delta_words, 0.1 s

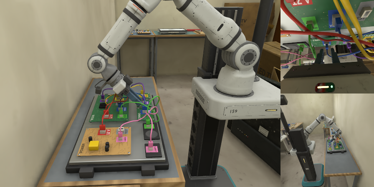R -11 372 759, 68 73 2, -4 0 100, 24. Base. Camera 468, 0 41 91, 100 1 0

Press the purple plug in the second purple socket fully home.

R left 12 up 31 away 3 cw 2 B500500500
